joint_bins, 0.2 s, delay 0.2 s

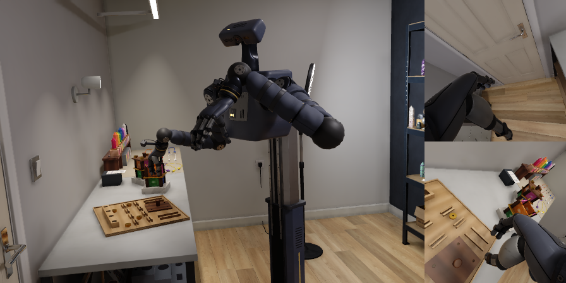R joints -27 33 25 126 6 -103 81, 285 -508 169, 0 5 -100, 4 -100 -5, 37, tips 15 20 125, 23 73 125, 6 73 125, -10 40 67, -22 39 60. L joints 40 63 -13 129 64 -100 40, 457 320 436, 0 0 -100, -100 0 0, 96, tips 15 12 123, 21 -106 124, 4 -106 125, -13 -107 122, -28 -104 102. Torso joints 910. Base. Camera 1071 1307 625, -52 -84 -16, -84 54 -6

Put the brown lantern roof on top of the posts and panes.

131 123 107 115 112 144 134 100 128 128 128 128 128 128 128 128 128 128 128 127 128 128 128 128 128 128 128 128 128 128 255 128 128 128 128 128 128 128 128 128 128 128 128 128 128 128 128 128 128 128
